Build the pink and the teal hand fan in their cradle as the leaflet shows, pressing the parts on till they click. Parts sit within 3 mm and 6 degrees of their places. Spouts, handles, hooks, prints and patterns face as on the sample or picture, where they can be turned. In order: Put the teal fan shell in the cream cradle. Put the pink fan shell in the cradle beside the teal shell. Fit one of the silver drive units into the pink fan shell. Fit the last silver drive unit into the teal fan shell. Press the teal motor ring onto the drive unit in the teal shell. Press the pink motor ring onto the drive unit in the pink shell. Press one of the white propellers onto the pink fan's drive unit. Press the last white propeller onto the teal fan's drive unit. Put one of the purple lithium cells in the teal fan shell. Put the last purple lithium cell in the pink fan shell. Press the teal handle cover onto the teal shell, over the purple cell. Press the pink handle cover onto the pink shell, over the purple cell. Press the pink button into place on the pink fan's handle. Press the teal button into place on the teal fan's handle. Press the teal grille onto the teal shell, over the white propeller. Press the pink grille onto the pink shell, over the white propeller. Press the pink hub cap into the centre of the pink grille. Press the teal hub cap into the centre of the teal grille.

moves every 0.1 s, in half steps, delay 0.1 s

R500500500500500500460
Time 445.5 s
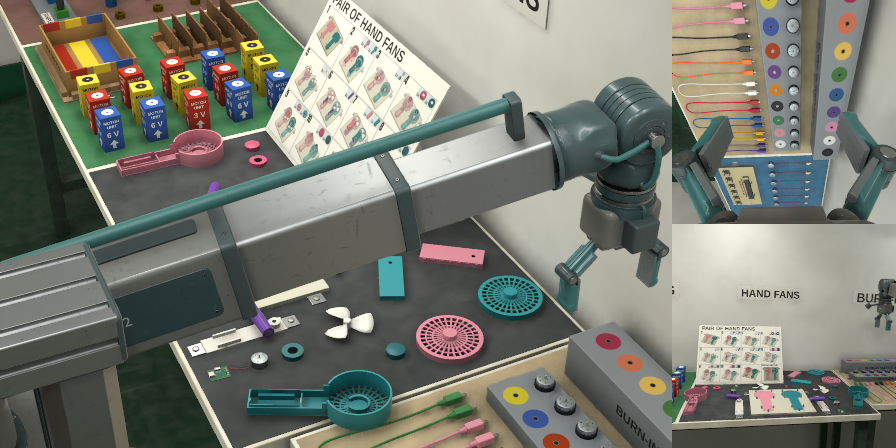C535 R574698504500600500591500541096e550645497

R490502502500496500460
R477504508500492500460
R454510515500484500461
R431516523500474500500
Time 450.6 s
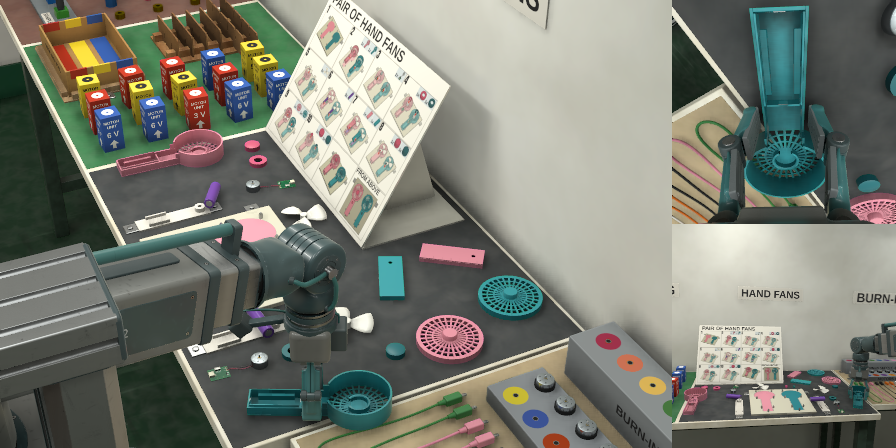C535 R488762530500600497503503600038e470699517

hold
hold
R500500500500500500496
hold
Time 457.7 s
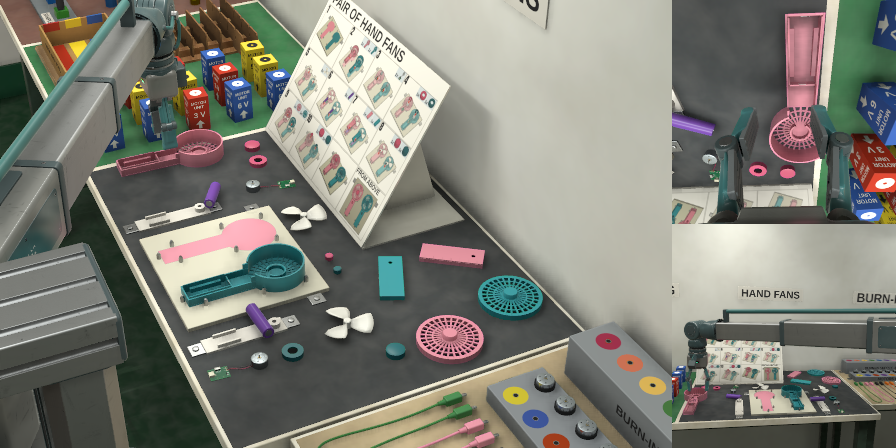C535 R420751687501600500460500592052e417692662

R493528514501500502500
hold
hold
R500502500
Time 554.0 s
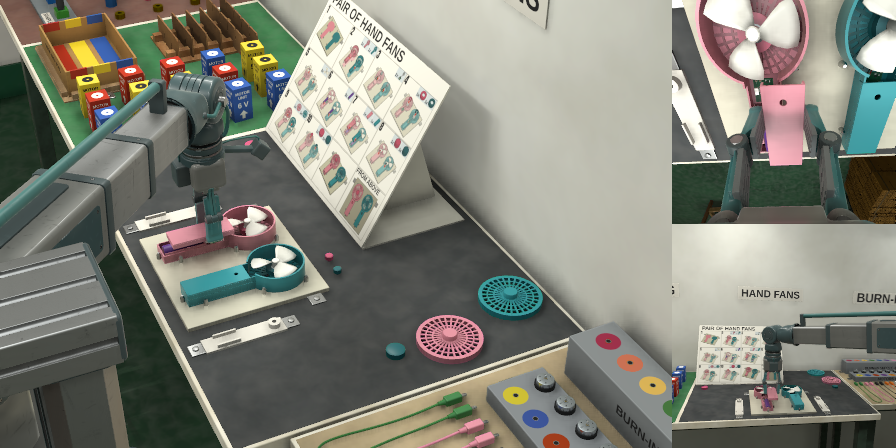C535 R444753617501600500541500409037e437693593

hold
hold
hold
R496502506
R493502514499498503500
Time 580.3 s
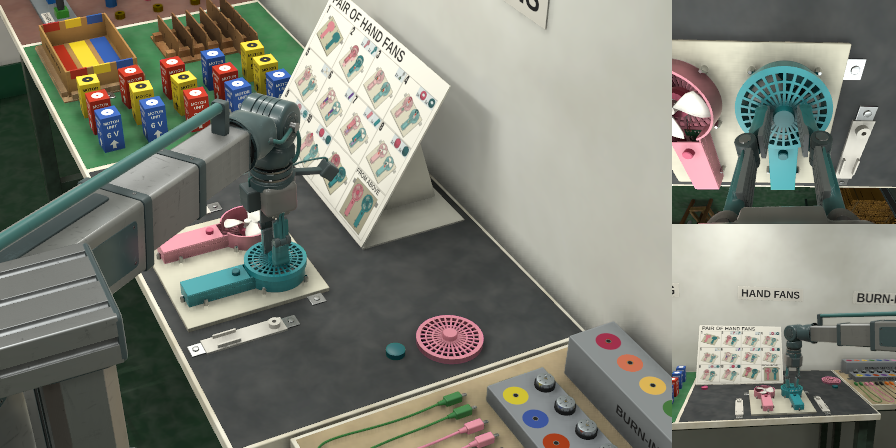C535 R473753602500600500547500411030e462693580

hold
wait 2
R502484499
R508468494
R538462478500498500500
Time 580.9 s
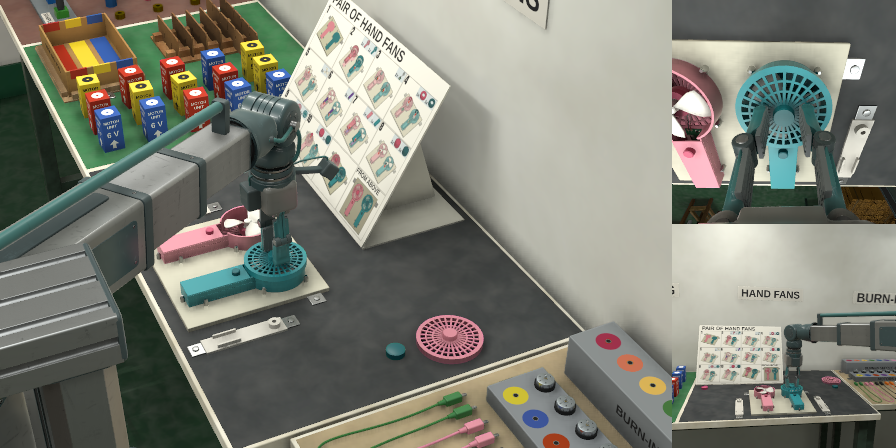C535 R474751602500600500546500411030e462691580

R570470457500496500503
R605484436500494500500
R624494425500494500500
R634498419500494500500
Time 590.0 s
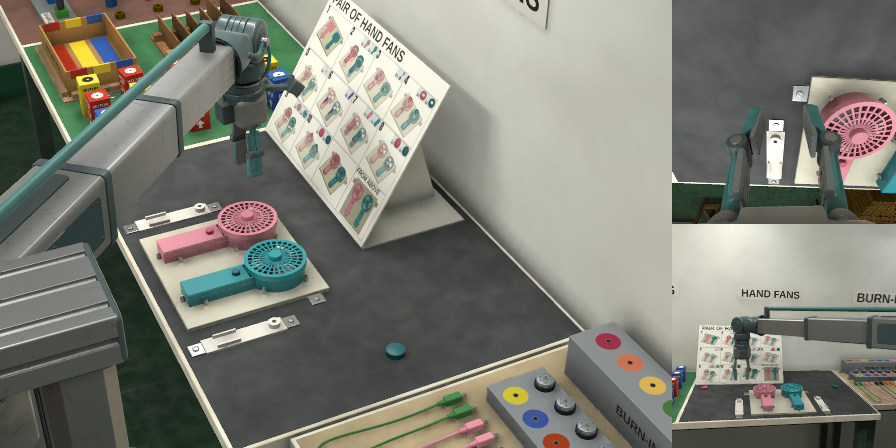C535 R460747663500600500551500414038e453688642

R494504655502494499500
R494512650502494499500
R495530632502494499500
R496548607
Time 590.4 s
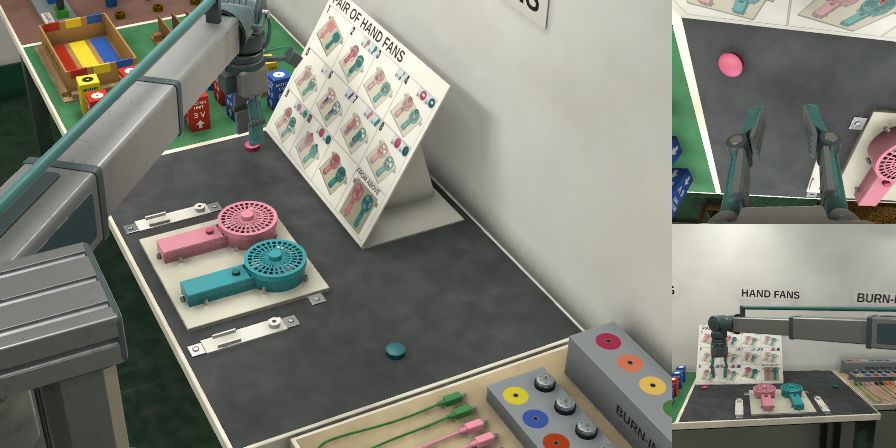C535 R459748689500600500554500416038e452690667

R499556569500496500500
R499550536
R500532513
hold
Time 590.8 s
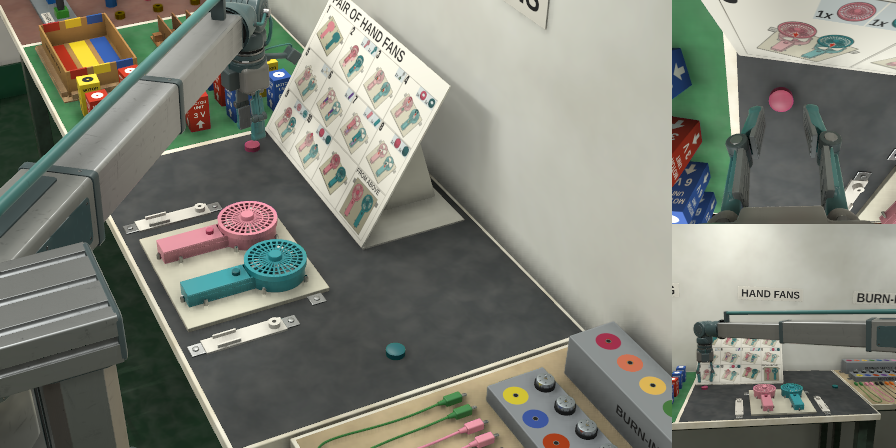C535 R458757700500600499556500417038e452698676

hold
hold
hold
R500508500
R498514501
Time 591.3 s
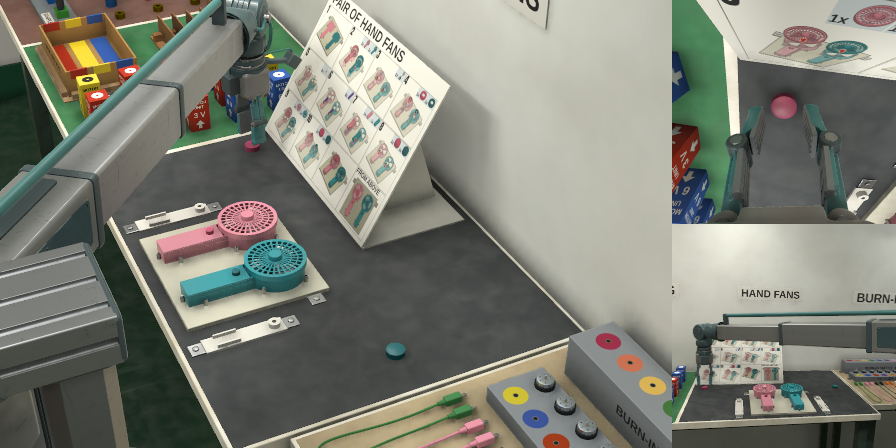C535 R458758700500600500556500417038e452699676

R498522501
R498522501
R500518500
R500514500
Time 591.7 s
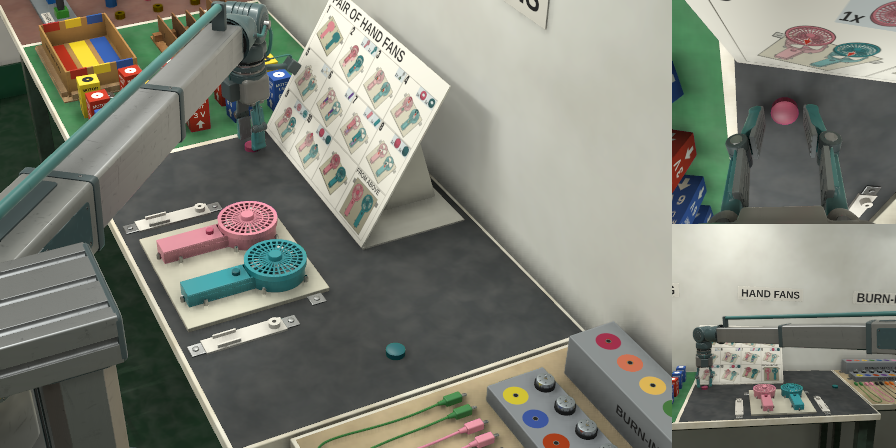C535 R458762700500600500556500417038e452702676

hold
R500506500
R500502500500500500478
hold
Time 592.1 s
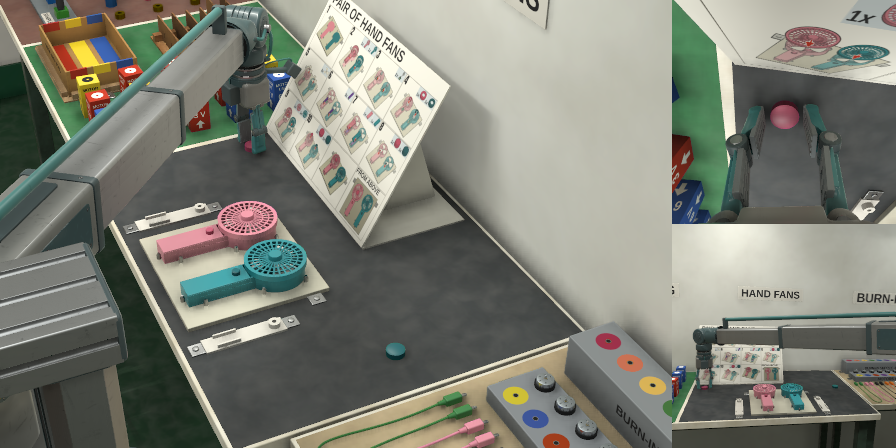C535 R458763700500600500556500417038e452703676

hold
hold
hold
hold
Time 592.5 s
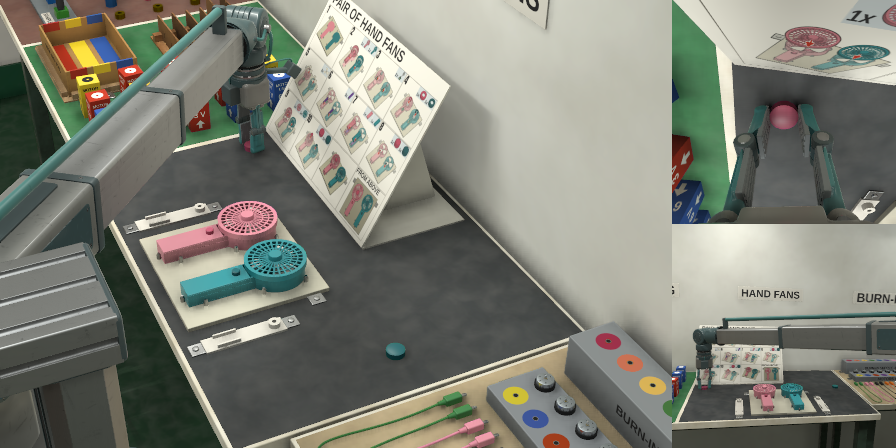C535 R458763700500600500556500417027e452703676

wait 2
R501484497
R501464493
R501438473
R501424449
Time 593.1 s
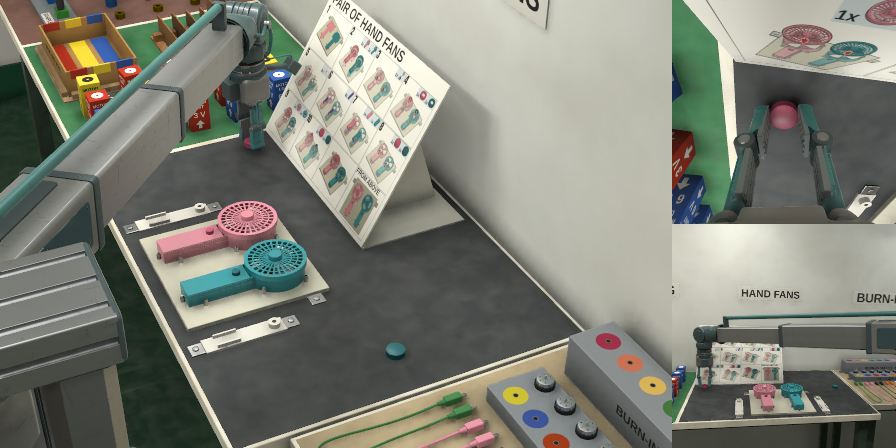C535 R458758699500600500556500417027e452698675

R503428411
R504444379
R505466357
R505484348
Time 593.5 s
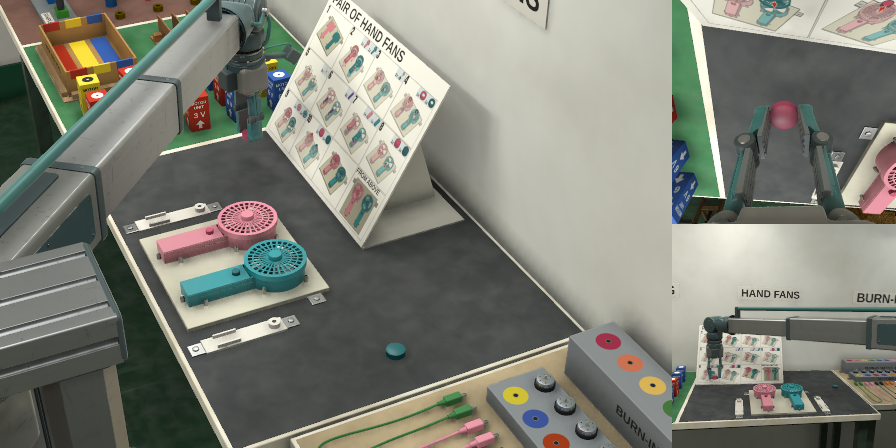C535 R459747681500600500556500417027e452689657

R505496344
R505500344
R505500344
R506500345
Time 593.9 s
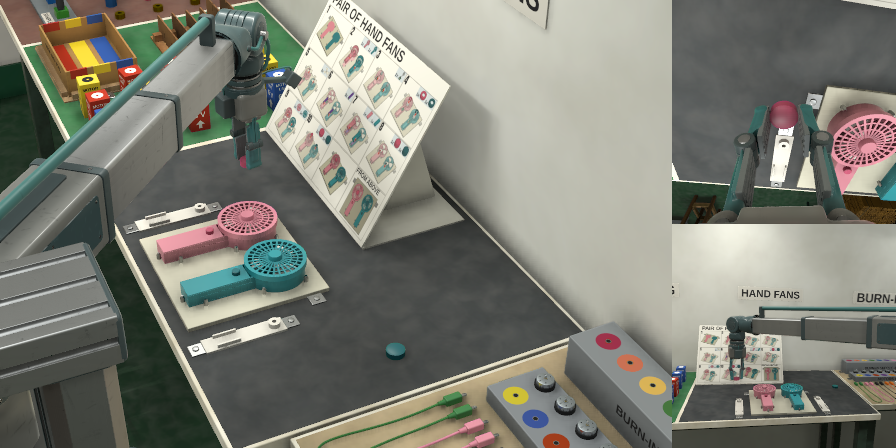C535 R460747655500600500556500417027e452688631

R506500359
R504502375
R502510409
R502516442
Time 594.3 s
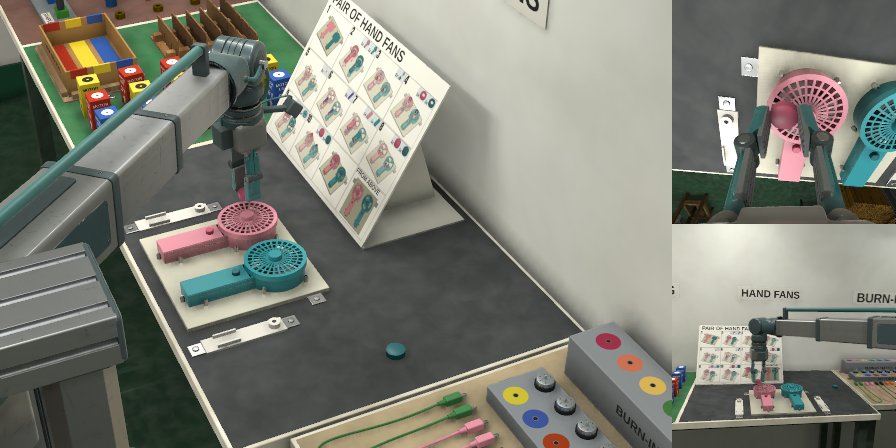C535 R461747633500600500556500417027e452688609

R500516471
hold
hold
hold
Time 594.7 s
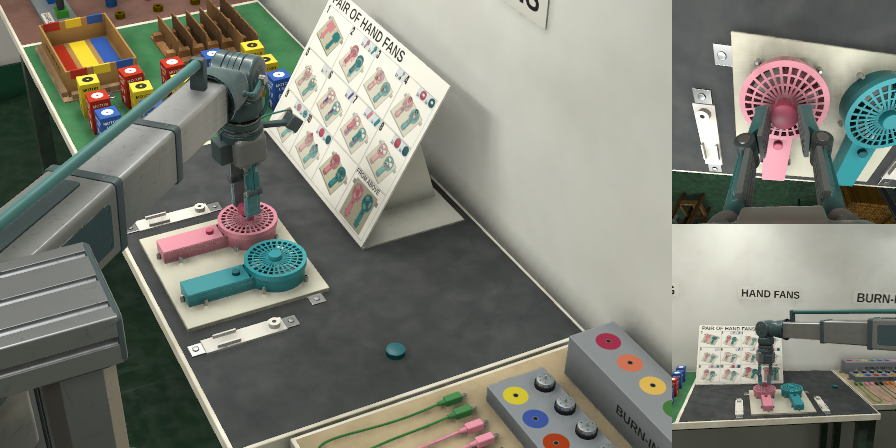C535 R461749629500600500556500417027e452690606

hold
R502504499
R502508499
R502514499
R500516500
R500518500
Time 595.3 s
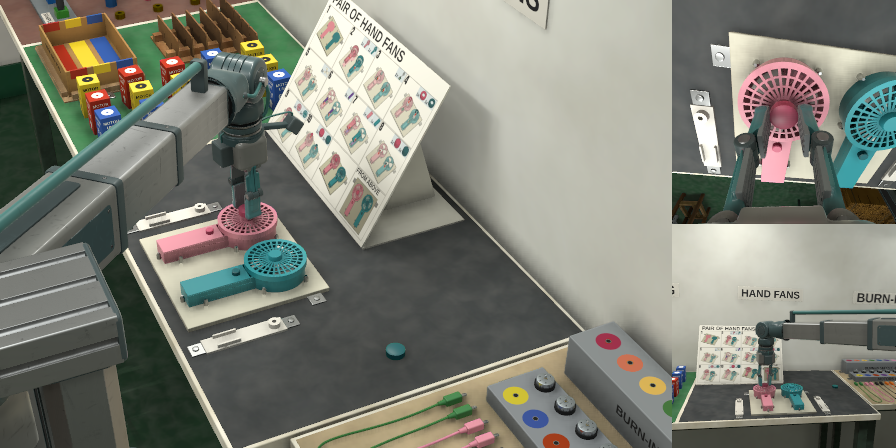C535 R461751629500600500556500417027e452692606

R500520500
R500520500
R500522500
R500524500
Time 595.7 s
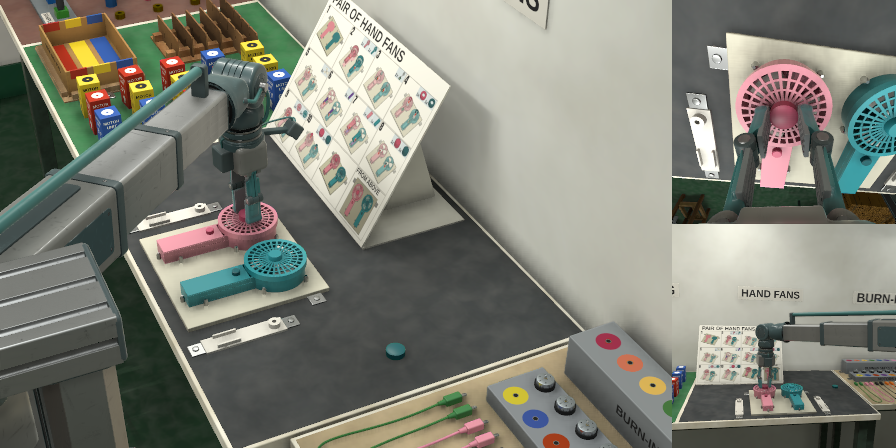C535 R461752629500600500556500417027e452693606

hold
hold
R500512500
R500502500
R500500500
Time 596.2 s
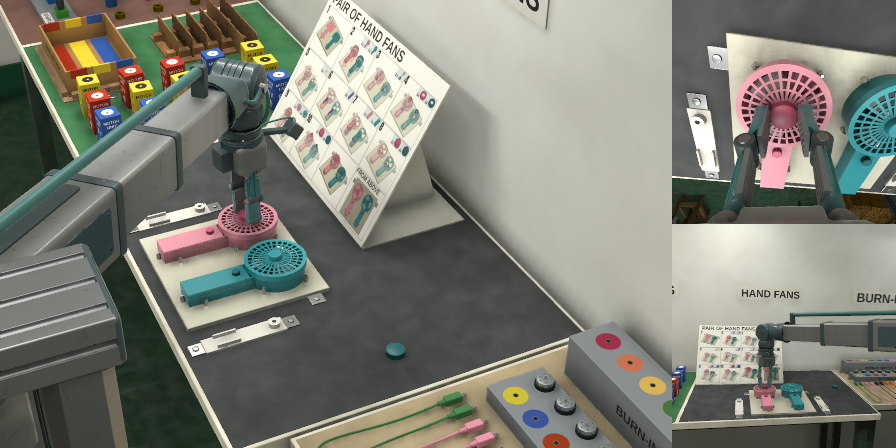C535 R461752629500600500556500417027e452693606

R500500500498500501510
R500500500501500502509
hold
R500498500500500500500
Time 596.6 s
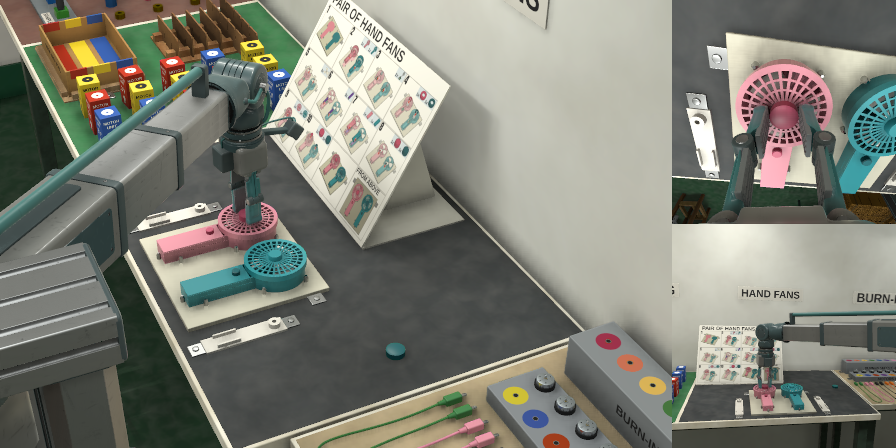C535 R461753629499600500556501417036e452693606

hold
hold
hold
R501486497
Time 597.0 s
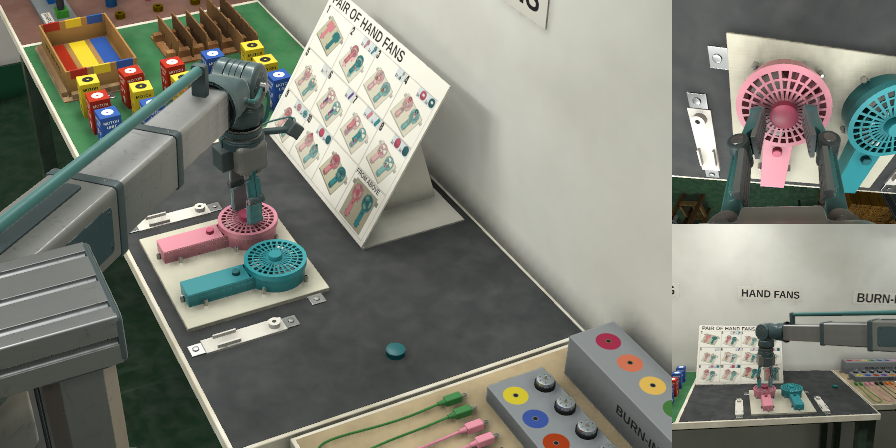C535 R461752629500600500556500417036e452693606

R507472490
R523466469
R546472442
R567484416
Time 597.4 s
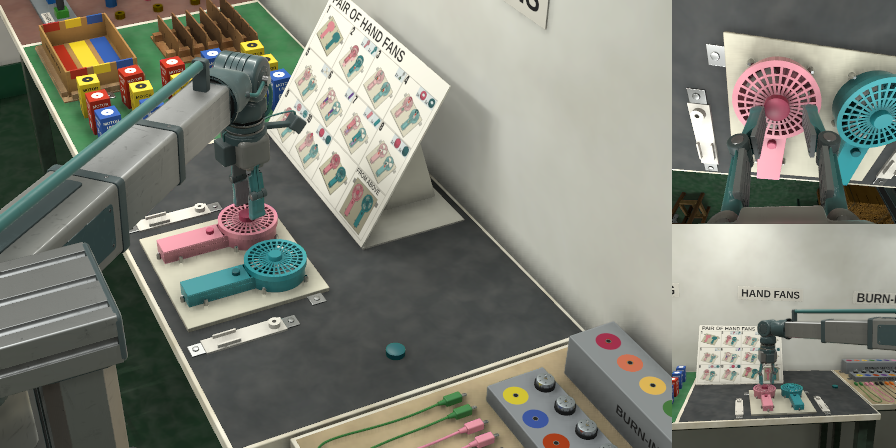C535 R464748625500600500556500417036e455689602

R580492397
R589498387
R592500383
R593500382
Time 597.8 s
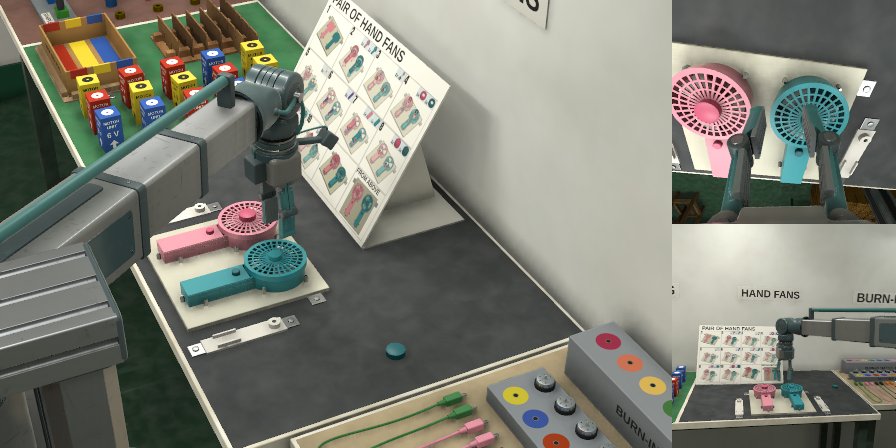C535 R478747607499600500556501417036e467688585

R592500383
R592500383
R592500383
R593500382
